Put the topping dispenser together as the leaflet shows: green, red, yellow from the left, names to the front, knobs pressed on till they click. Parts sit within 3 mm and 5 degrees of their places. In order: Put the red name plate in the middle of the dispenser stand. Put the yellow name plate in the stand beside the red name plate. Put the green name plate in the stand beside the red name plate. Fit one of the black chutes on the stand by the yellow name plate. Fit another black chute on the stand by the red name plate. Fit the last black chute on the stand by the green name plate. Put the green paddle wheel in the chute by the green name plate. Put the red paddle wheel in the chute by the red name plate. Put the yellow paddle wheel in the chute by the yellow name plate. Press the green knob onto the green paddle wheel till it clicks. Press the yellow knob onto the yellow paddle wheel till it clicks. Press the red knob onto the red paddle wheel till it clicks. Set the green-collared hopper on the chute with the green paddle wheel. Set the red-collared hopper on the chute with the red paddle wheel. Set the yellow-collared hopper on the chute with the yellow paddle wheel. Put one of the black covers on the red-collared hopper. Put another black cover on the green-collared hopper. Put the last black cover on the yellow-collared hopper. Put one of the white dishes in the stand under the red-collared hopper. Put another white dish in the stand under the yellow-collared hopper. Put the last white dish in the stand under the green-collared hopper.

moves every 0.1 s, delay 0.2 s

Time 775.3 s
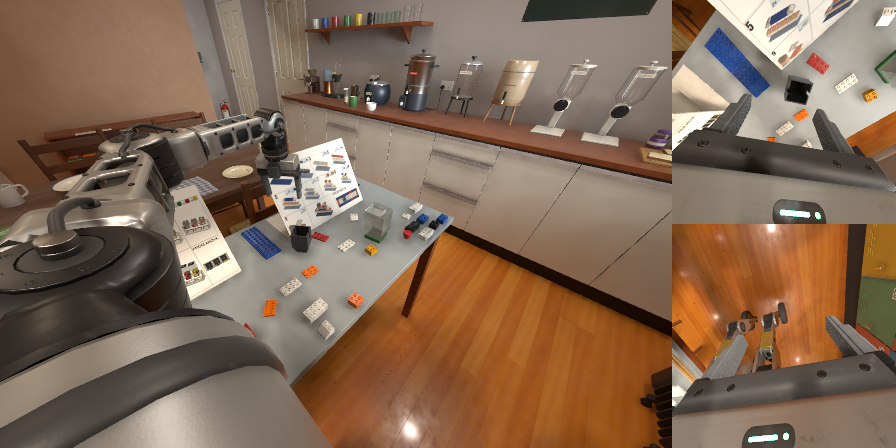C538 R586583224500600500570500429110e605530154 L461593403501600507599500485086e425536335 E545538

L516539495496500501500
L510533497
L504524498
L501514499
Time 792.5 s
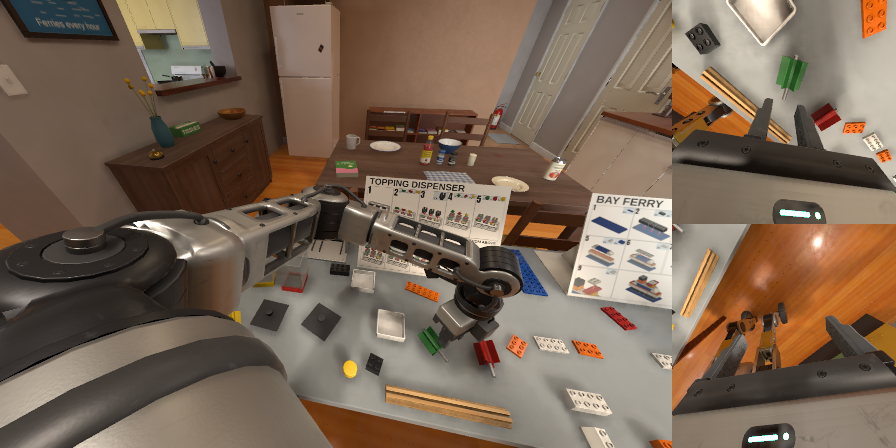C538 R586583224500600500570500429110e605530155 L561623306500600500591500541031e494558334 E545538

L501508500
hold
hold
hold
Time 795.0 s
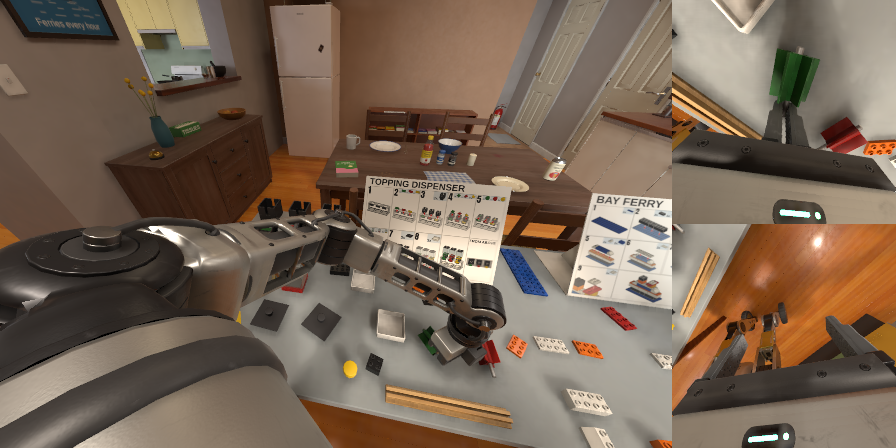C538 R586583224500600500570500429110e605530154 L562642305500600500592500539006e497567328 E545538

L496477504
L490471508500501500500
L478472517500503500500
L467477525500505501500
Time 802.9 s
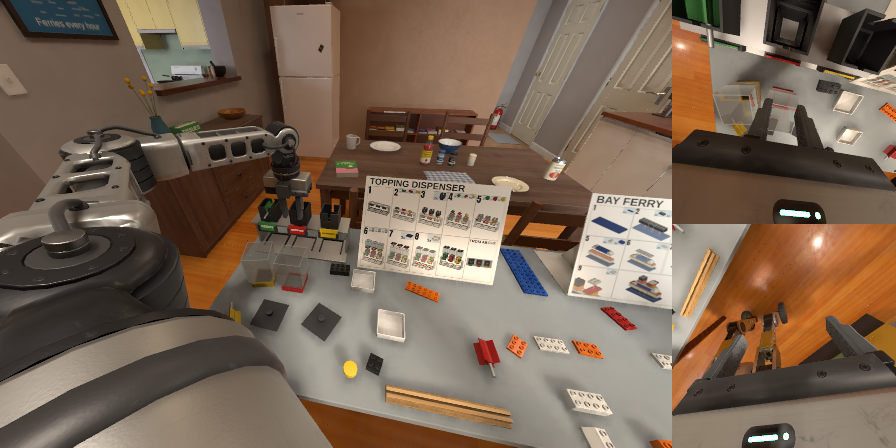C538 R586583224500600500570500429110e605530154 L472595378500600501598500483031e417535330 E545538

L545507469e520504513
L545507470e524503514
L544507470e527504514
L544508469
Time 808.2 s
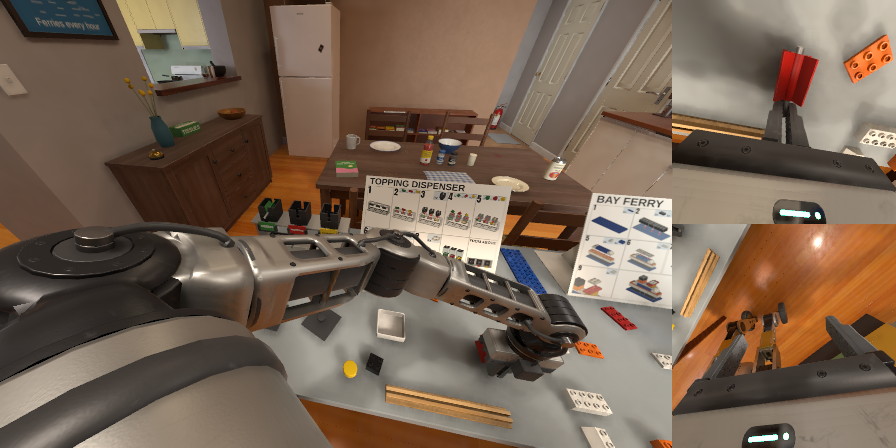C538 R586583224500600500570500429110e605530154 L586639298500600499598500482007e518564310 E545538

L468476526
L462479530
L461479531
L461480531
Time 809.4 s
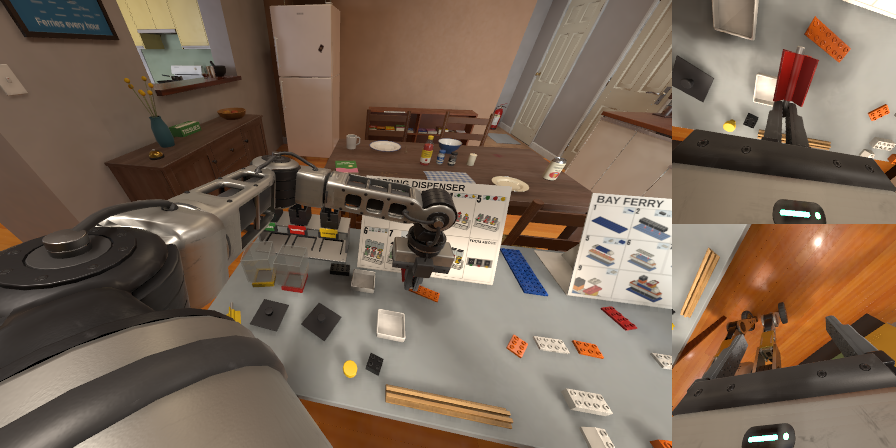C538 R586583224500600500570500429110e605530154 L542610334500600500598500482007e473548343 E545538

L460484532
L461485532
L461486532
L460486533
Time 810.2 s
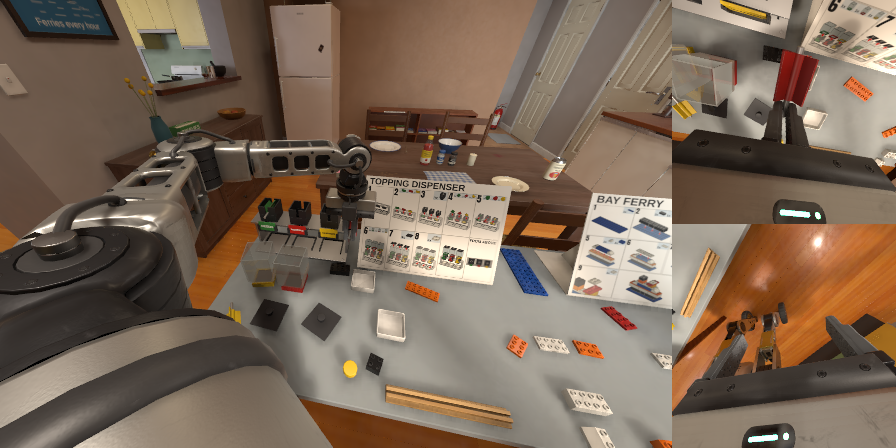C538 R586583224500600500570500429110e605530154 L507597363500600499598500482007e440539342 E545538

L459489533501500500500
L460489533
L460490533
L461491532
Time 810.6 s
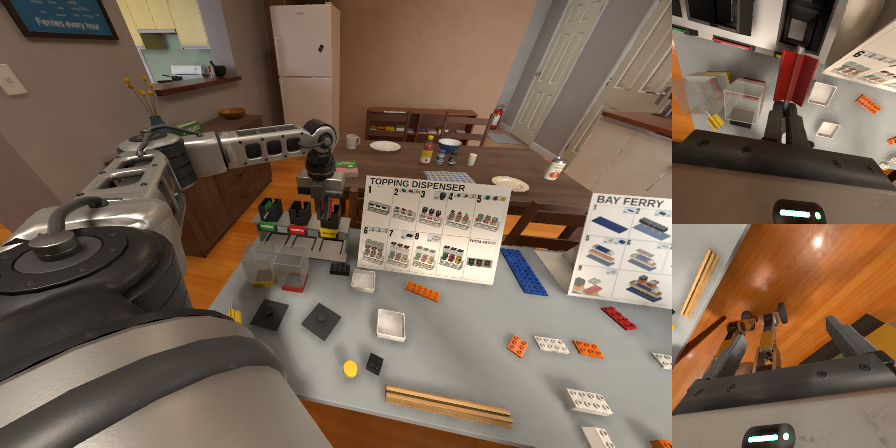C538 R586583224500600500570500429110e605530154 L489592377500600500598500482007e430537338 E545538

L463493530
L471501523
L480509515
L490513508
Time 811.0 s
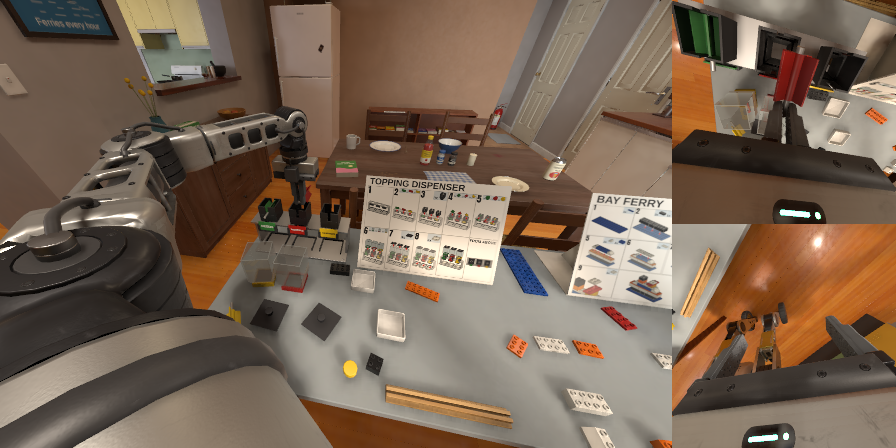C538 R586583224500600500570500429110e605530154 L473588391500600500598500482007e426536336 E545538

L497513503
L500508500
hold
hold
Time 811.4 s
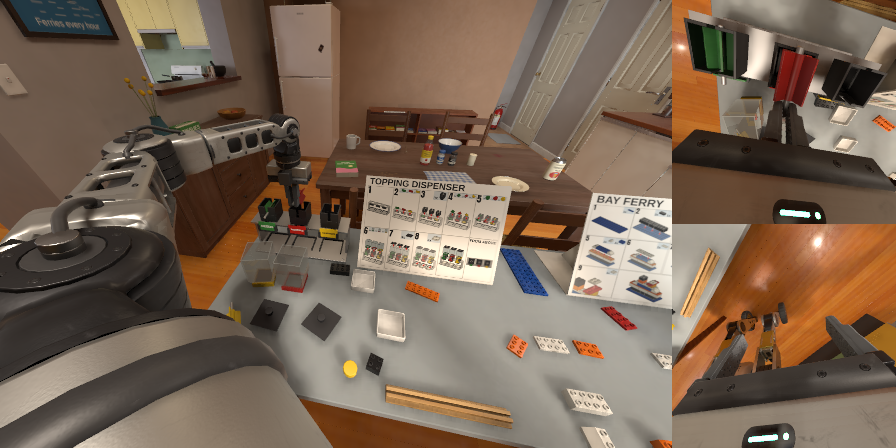C538 R586583224500600500570500429110e605530154 L469593394500600500598500482007e426536336 E545538

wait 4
L501502500502500500500
L501504500503500500500
L500507500505500499500
L500508501506500499500
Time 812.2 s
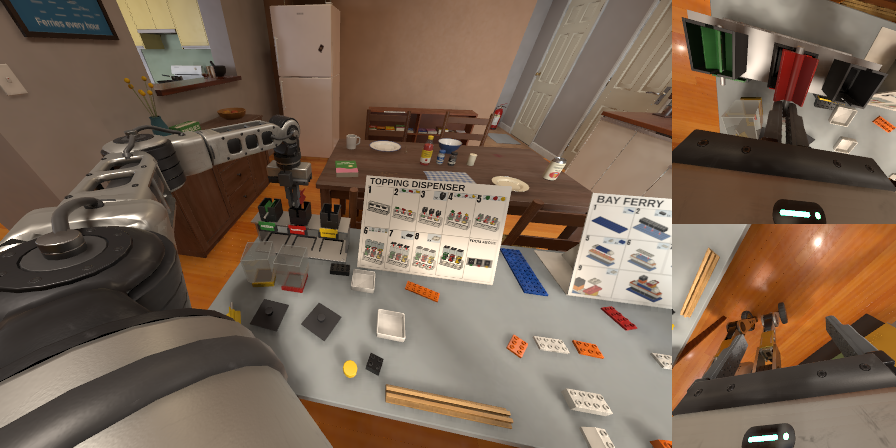C538 R586583224500600500570500429110e605530154 L469594394500600501598500482007e425537336 E545538

L501507500506500499500
L501505500504500499500
L500505500
L500505500
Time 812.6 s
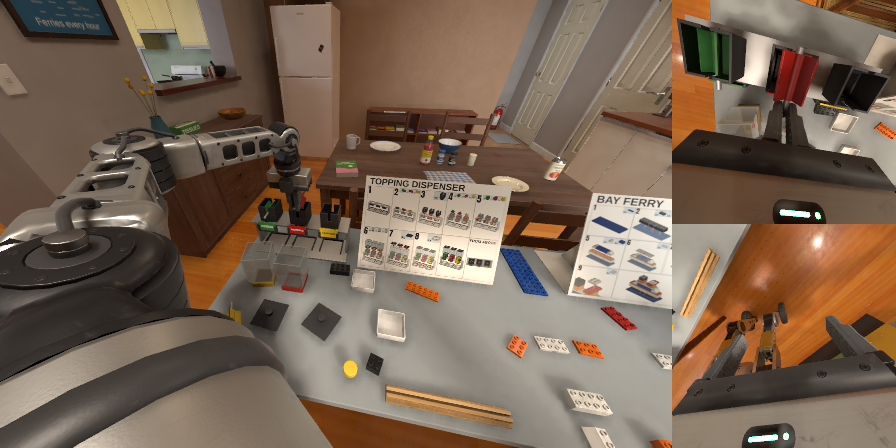C538 R586583224500600500570500429110e605530154 L469597394501600509598501482007e422536334 E545538

L500504498
L499502497
L499502498497500501500
L500503500493500501500e510499507
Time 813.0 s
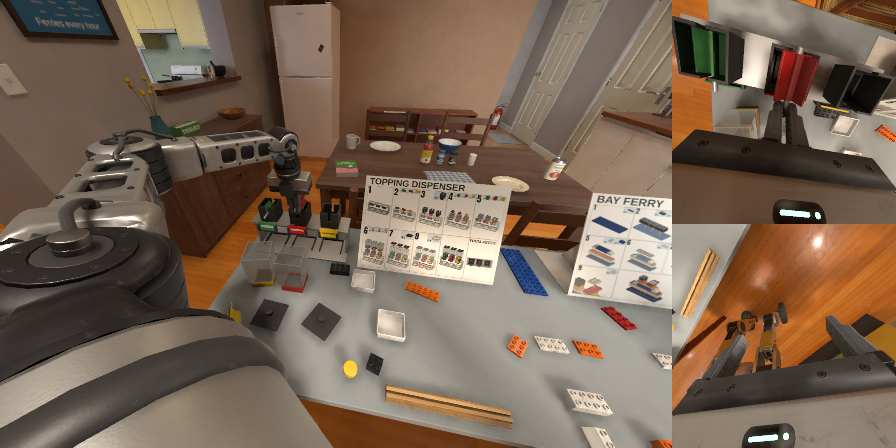C538 R586583224500600500570500429110e605530154 L469599394502599510598500482007e422537333 E545538

L501505502492500501500
L501507502493500501500
L500509500496500501500
L500509500
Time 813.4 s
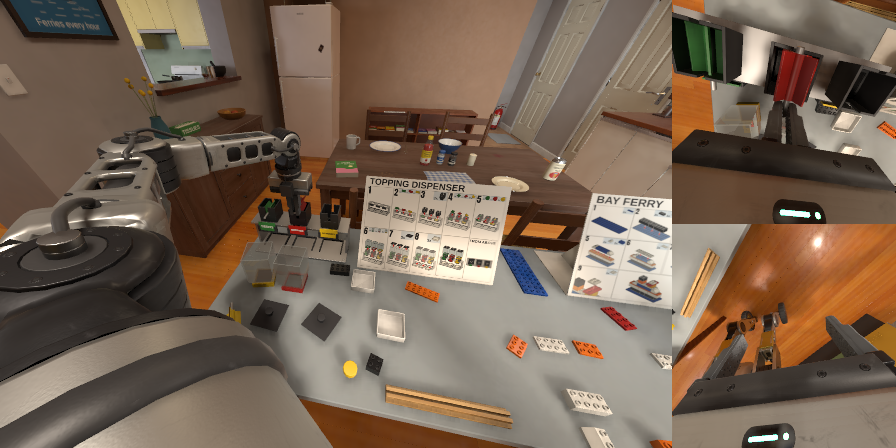C538 R586583224500600500570500429110e605530154 L469601393500600502598500483007e425537335 E545538

L500512500
L500514500
L500512500
L500507500
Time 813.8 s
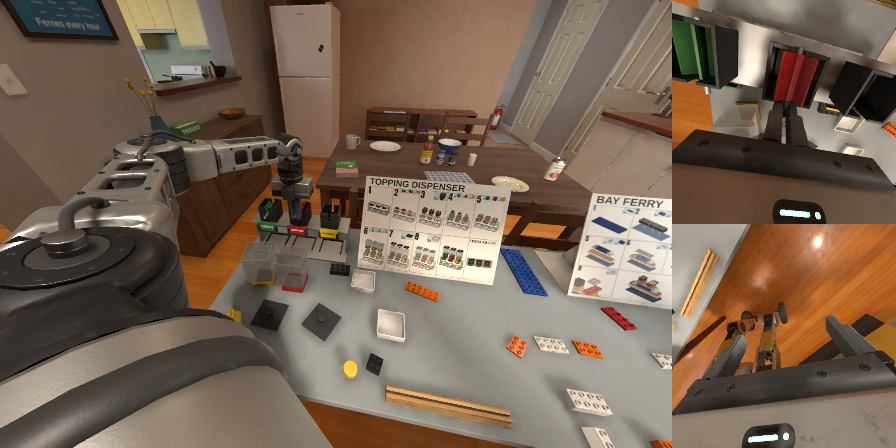C538 R586583224500600500570500429110e605530154 L469605393499600499598500482007e428538337 E545538

L500503500
hold
L500500500
hold
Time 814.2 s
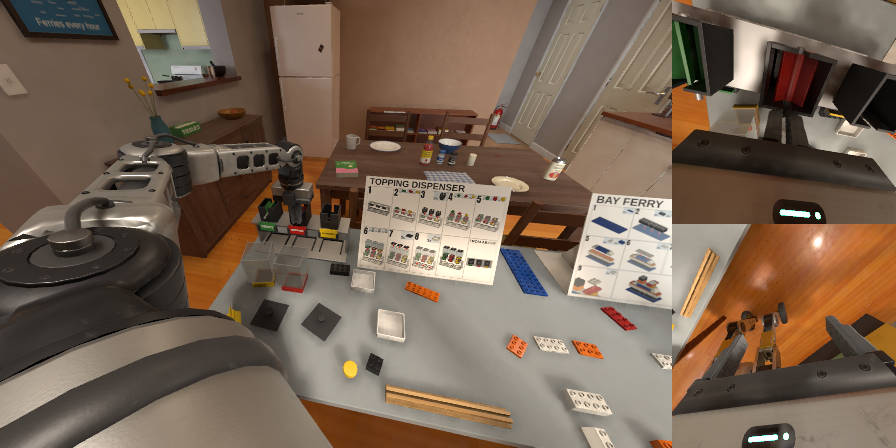C538 R586583224500600500570500429110e605530154 L469609394500600499598500483007e428539337 E545538

L500500500500500500513
hold
L500499500
L500494500
L501487500
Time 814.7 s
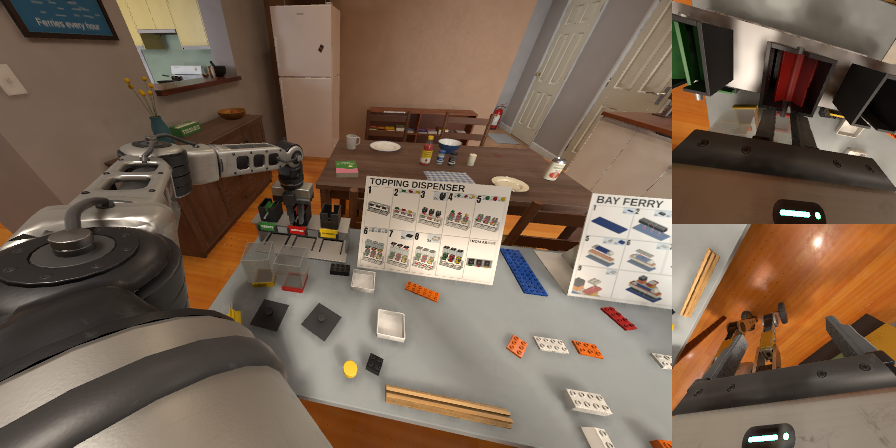C538 R586583224500600500570500429110e605530154 L469609393500600499598500483020e428539337 E545538

L500475500
L499467500500501500500
L497471497500504500500
L496480494500508500500
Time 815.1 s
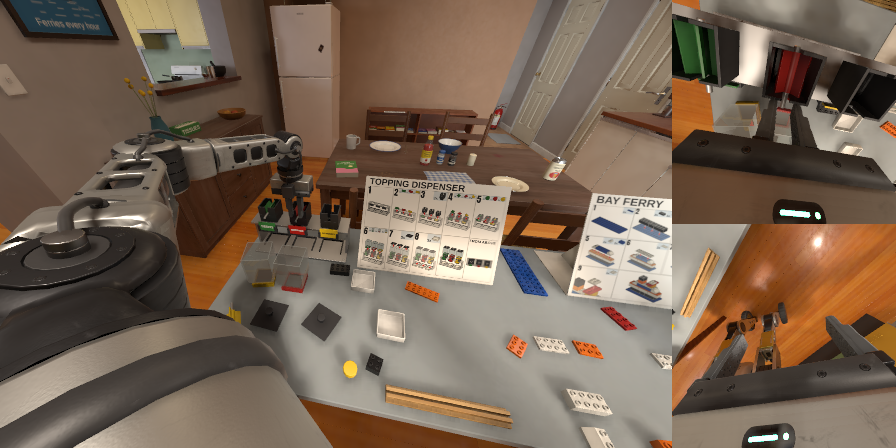C538 R586583224500600500570500429110e605530154 L469601393500600499598500482020e427538336 E545538

L492489490500513500500
L490496488500517500512
L489501487500519500500
L489503486499519500500
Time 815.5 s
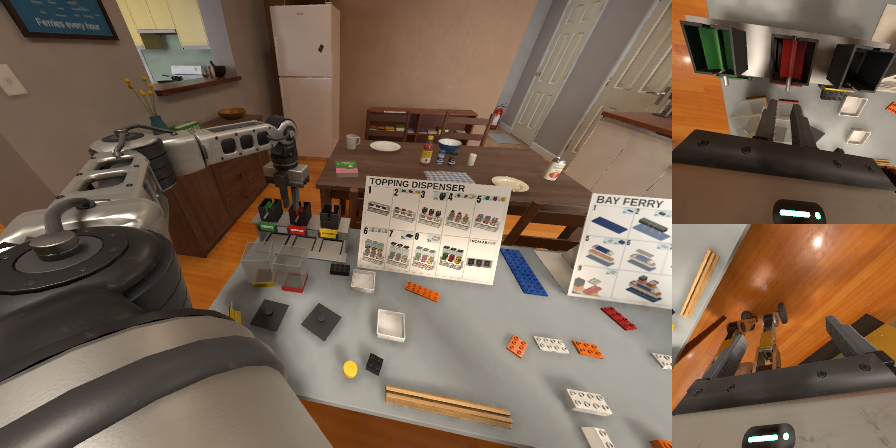C538 R586583224500600500570500429110e605530154 L466593390500600499595500468020e423536334 E545538

L489504486499519500500
L489504487500519500500
L489504487500519500500
L489504486500519500500
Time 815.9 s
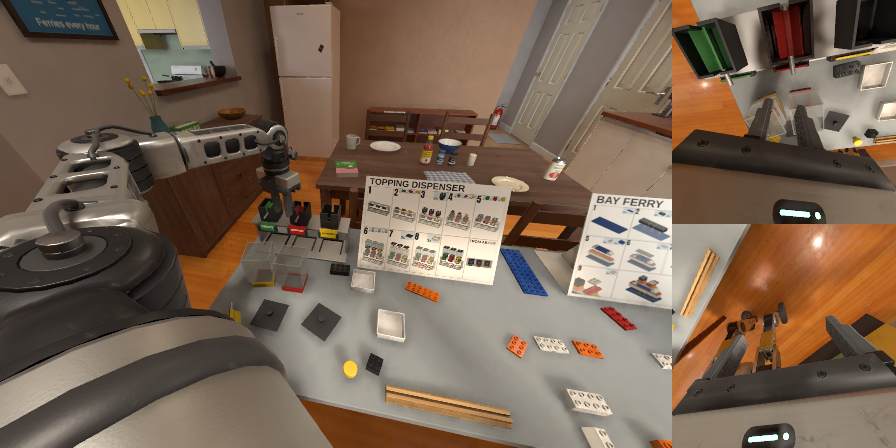C538 R586583224500600500570500429110e605530154 L462595384499600499581500442032e417535330 E545538

L489504486500519500500
L489504486500519500500
L489505487499519500500
L489506487499519500500
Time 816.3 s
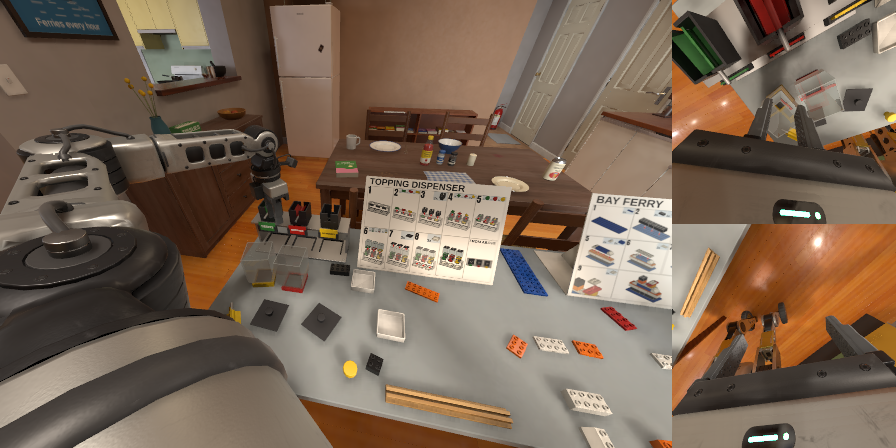C538 R586583224500600500570500429110e605530154 L457596378499600500561501421032e411533325 E545538

L489505486500519500500
L489504486500519500500
L489504487500519500500e489500488
L489504487500519499500
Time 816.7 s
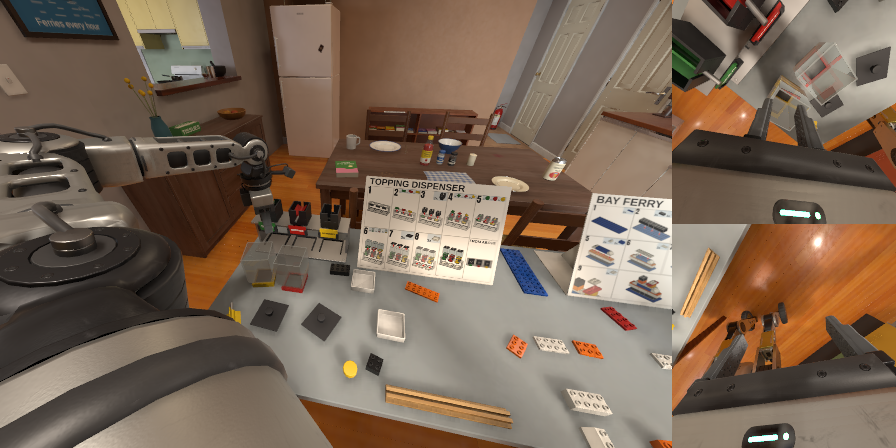C538 R586583224500600500570500429110e605530154 L452599372499600500535500406032e406531320 E545538

L489503487500519499500
L489502486499519500500
L490501486499519500500
L489501486500519500500
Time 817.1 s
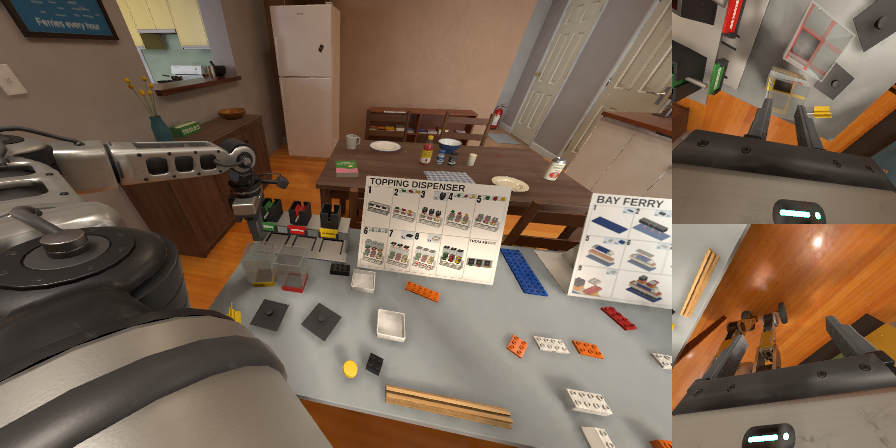C538 R586583224500600500570500429110e605530154 L448600367500600500511500401032e402530314 E545538

L489500486500519500500
L489499486500519500500
L489500487500519500500
L489502487500518500500e492499484
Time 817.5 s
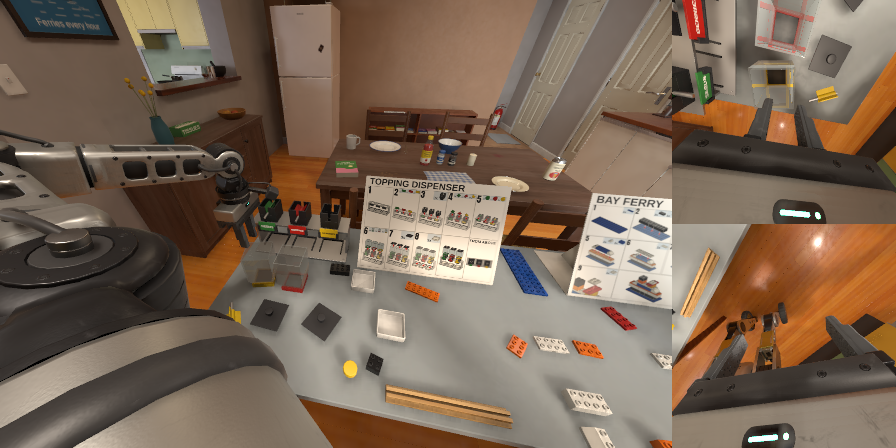C538 R586583224500600500570500429110e605530154 L442600360499600500478500402032e398528308 E545538

L489504487500518500500
L490506486500519500500
L489509486499519500500
L489511486499519500500
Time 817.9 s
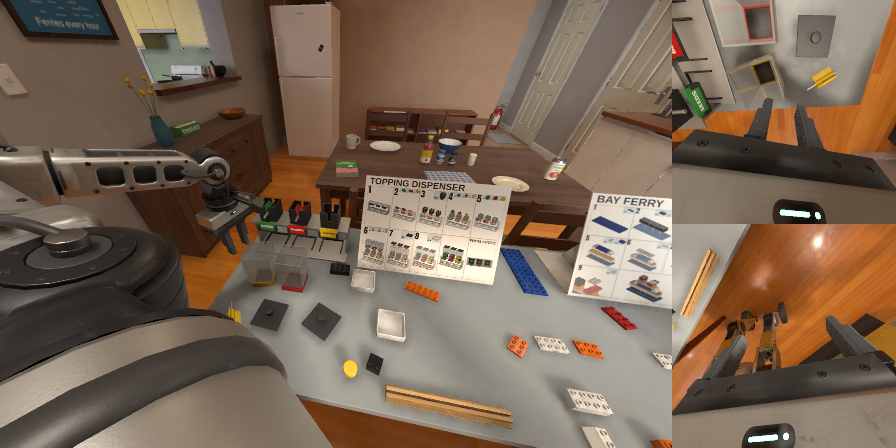C538 R586582224500600500570500429110e605530154 L438601355500600500451500413032e394527301 E545538

L489513487500519500500
L489515486500519500500e495499487
L489516486500519500500
L490518487500519500500
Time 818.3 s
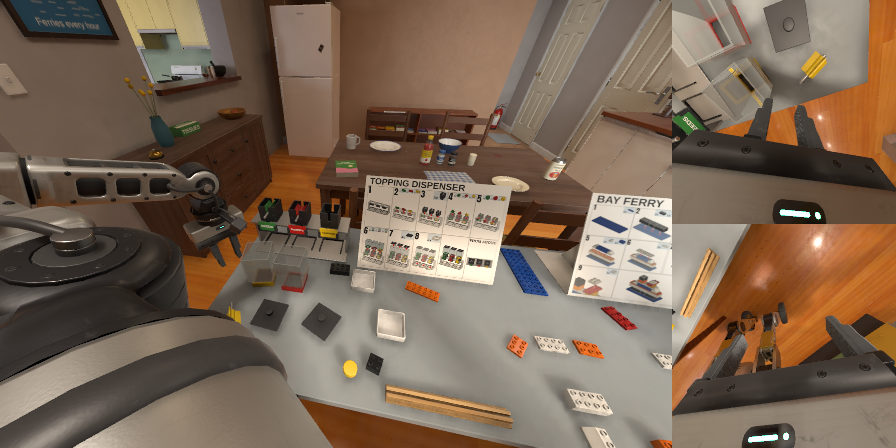C538 R586583224500600500570500429110e605530154 L433606349500600500428500430032e393525296 E545538

L489523486500519500500
L490527487500518500500
L492533490500514500500e502504507
L495536494500509500500e503509512
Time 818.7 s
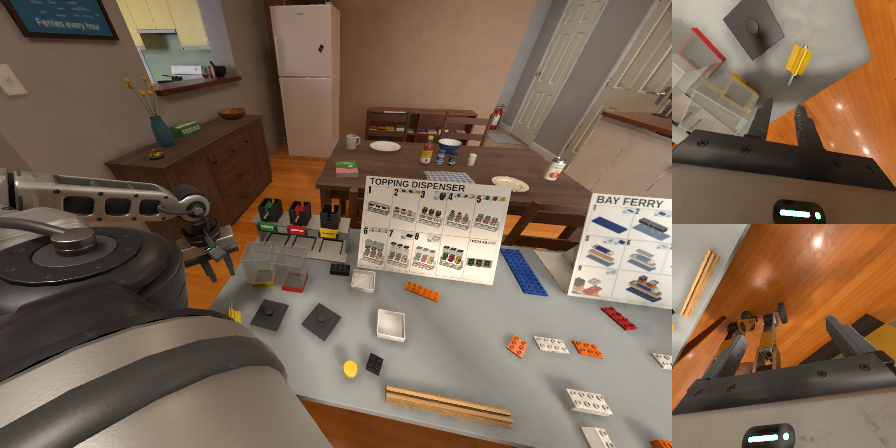C538 R586583224500600500570500429110e605530154 L428616343500600500411500454032e391524292 E545538

L498529497500504500500
L499518499
L499508500
L500502500500500500500
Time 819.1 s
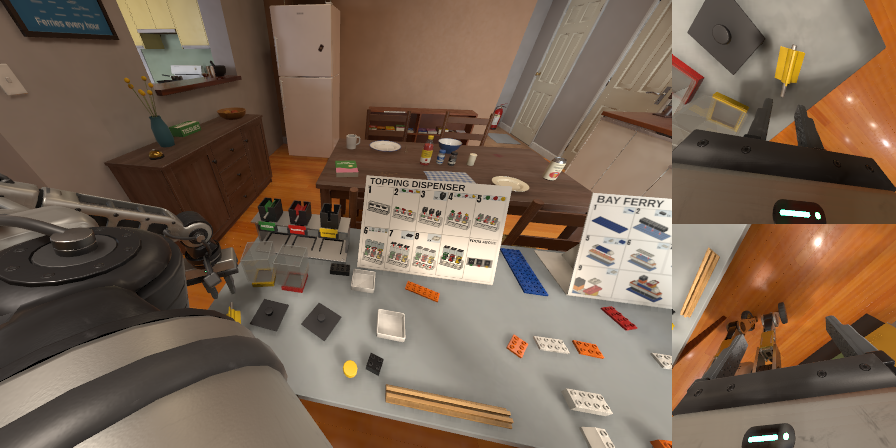C538 R586583224500600500570500429110e605530154 L426629340500600500406500465032e393526296 E545538

hold
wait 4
L501504500
L501509500
L501516501
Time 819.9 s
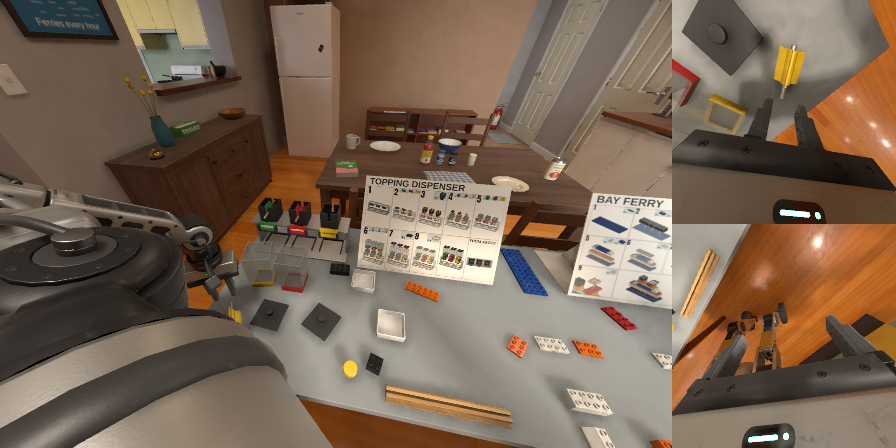C538 R586583224500600500570500429110e605530154 L426630340500600500406500465032e393527298 E545538

L501522501
L501523500
L500520500
L500514500
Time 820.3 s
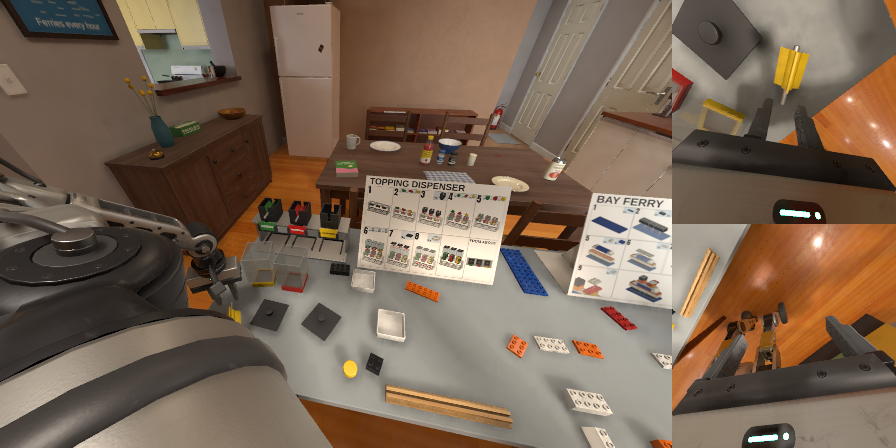C538 R586583224500600500570500429110e605530154 L427635340500600500406500465032e395529303 E545538

L500509500
L500505500
hold
hold
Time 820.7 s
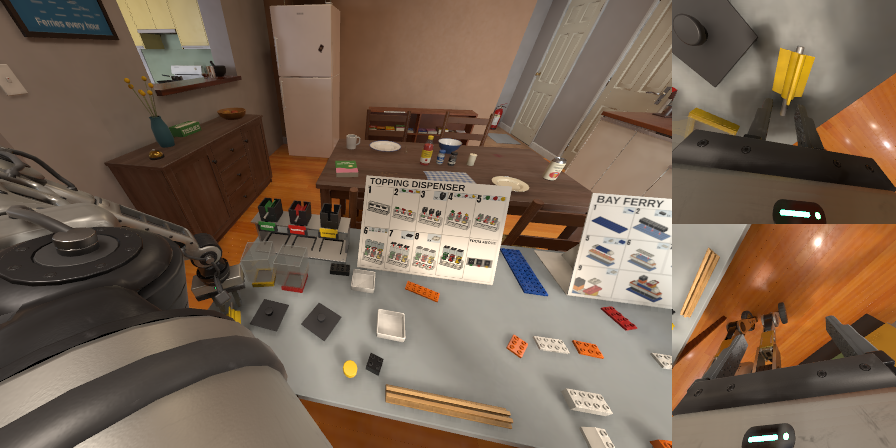C538 R586583224500600500570500429110e605530154 L427643340500600500407500464032e398531308 E545538

L500499500500500500468
hold
L500500500
hold
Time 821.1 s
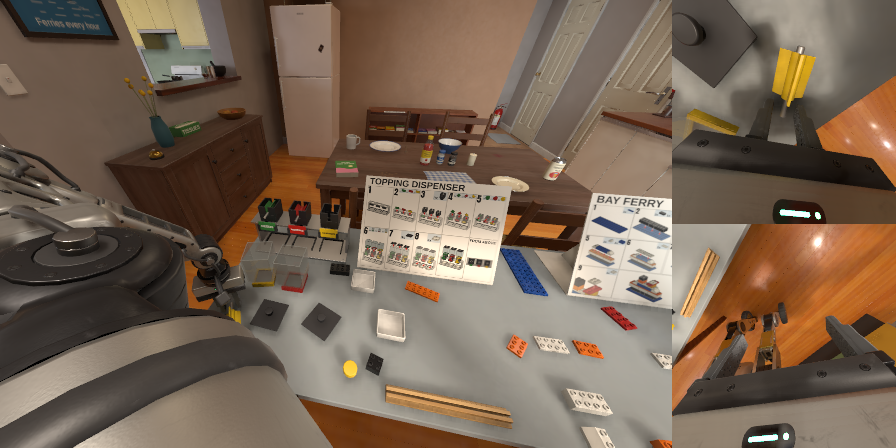C538 R586583224500600500570500429110e605530154 L427644340500600500406500465029e398531309 E545538

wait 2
L500494500
L500486500
L500474500
L501463501500498500500
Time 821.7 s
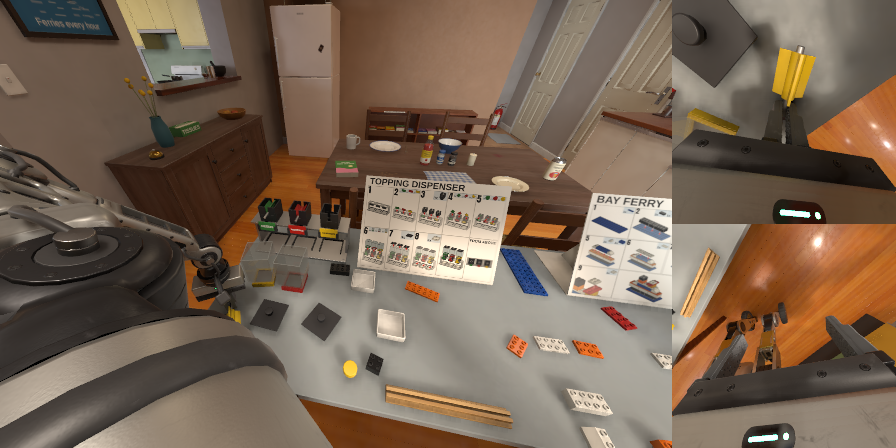C538 R586583224500600500570500429110e605530154 L427643340500600500406500465006e398530308 E545538

L505454503500495500500e489488473
L509450506500491500500e492492477
L513452509500486500500e496496486
L516457511500483500500e499499495
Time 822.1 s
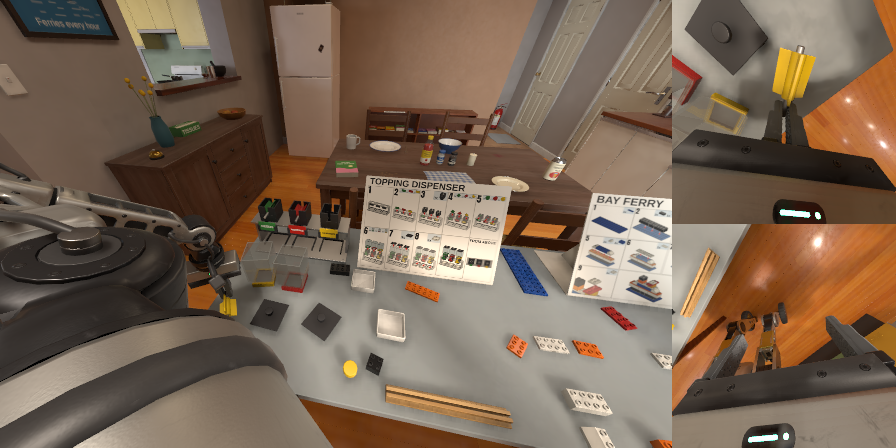C538 R586583224500600500570500429110e605530154 L428628341500600500408500461006e393526298 E545538

L517464512500481500500e501501502
L517471512499481500500e501503506
L518476513499481500500
L518479513500481500500
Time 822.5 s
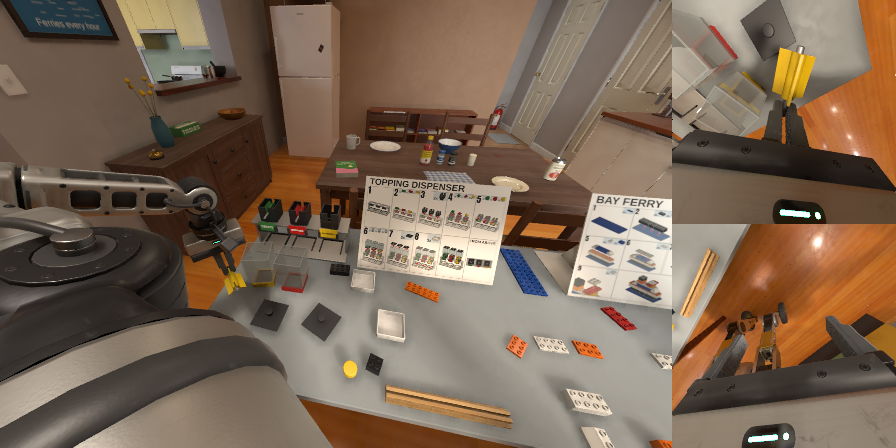C538 R586583224500600500570500429110e605530154 L434609345499600501420500441006e392525294 E545538

L517482513500481500500
L517485512500481499500
L517488512500481500500
L517491512500481500500
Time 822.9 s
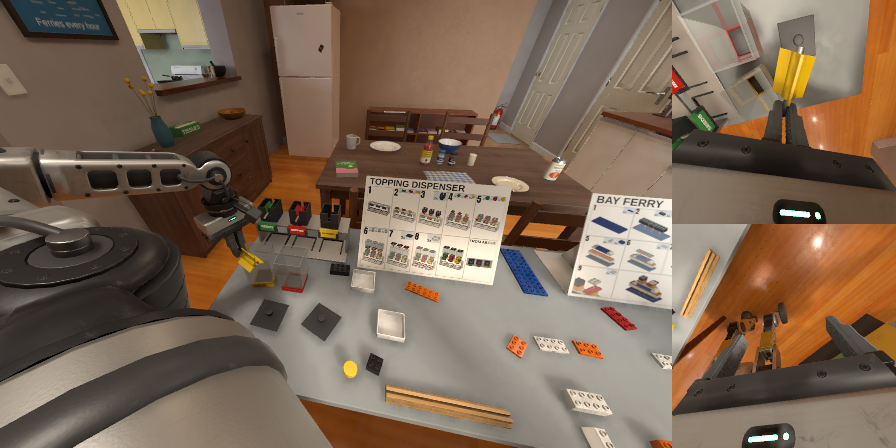C538 R586583224500600500570500429110e605530154 L440600350499600500437499422006e394526300 E545538

L517494512501482500500
L517497513501482500500
L517499513500481500500
L517500512500481499500
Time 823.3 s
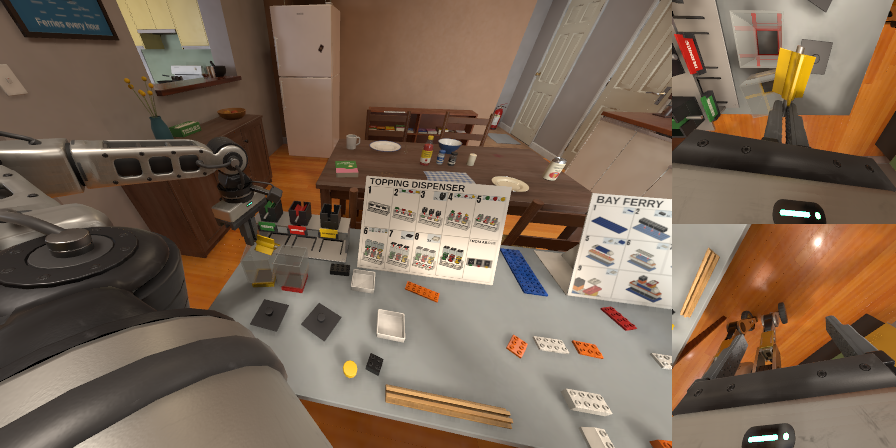C538 R586583224500600500570500429110e605530154 L448595355499600500462499408006e397528307 E545538

L517500512500482499500
L517500512500482500500
L517499512500481500500
L517498512501481500500
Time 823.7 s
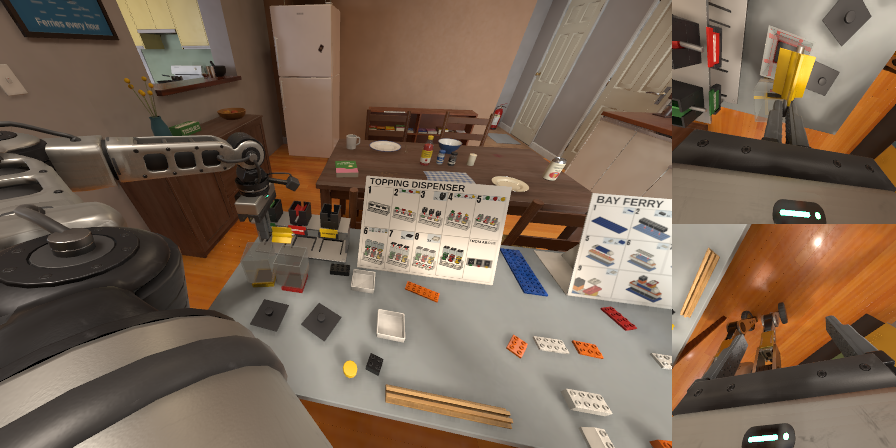C538 R586583224500600500570500429110e605530154 L455595361500600500489500401006e402530315 E545538

L516497512501481500500
L517496512500482500500
L517495512500482500500
L517494512500481500500
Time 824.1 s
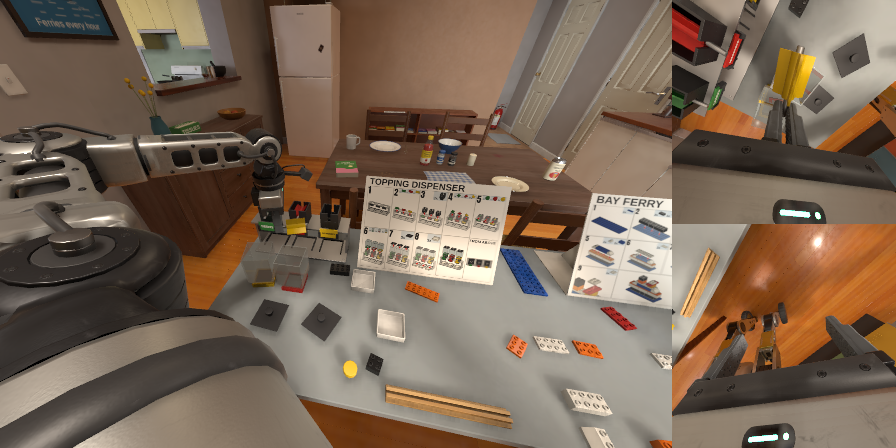C538 R586583224500600500570500429110e605530154 L464594367500600500521500402006e408532322 E545538

L517494513500481500500
L517494513501482500500
L517495512501482500500
L517495512500481500500
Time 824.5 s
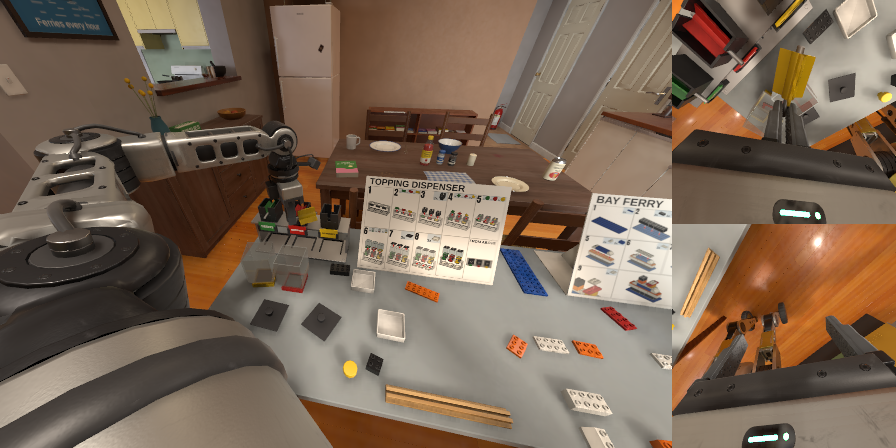C538 R586583224500600500570500429110e605530154 L471592372500600500548500412006e415534328 E545538

L517496512500481499500
L517497512500482500500
L517498512501482500500e517500511
L517498512501481500500e518498511
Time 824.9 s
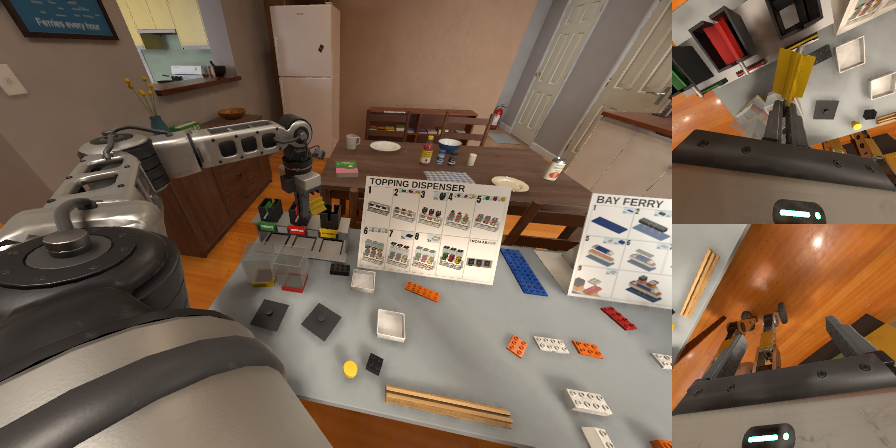C538 R586583224500600500570500429110e605530154 L479590377500600500571500429006e422536333 E545538

L516498513500481500500
L517498512500482500500
L517499512501482500500
L516500512501482500500
